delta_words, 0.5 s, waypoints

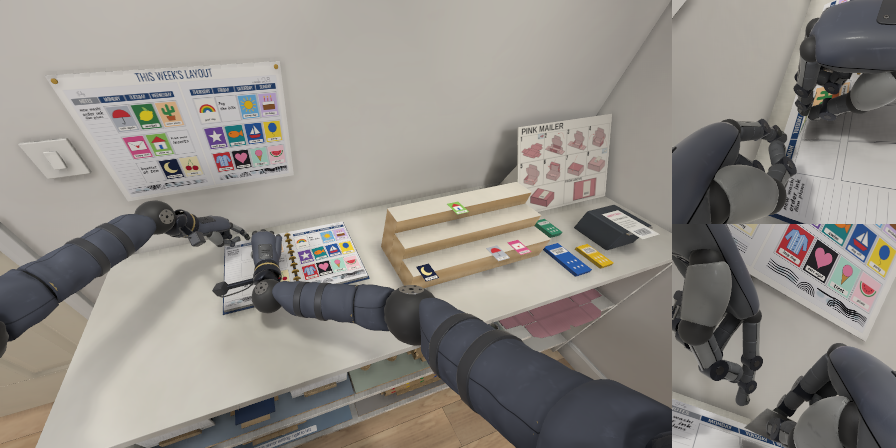R -222 551 529, -29 64 71, -2 -75 66, 0, tips 16 42 124, 16 53 126, 7 45 63, -10 43 56, -22 42 51. L -310 556 508, 2 100 3, -55 4 -83, 0, tips 33 -78 94, 29 -110 122, 6 -41 64, -10 -37 59, -22 -38 54. Base. Head -9 42. Camera 604, 0 67 74, 100 0 0

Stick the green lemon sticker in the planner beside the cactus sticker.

R right 3 down 20 near 5 tipaway 0t503511496i502489496m500500500r500500500l500500500 L right 0t500500500i500500500m500500500r500500500l500500501 B500500500
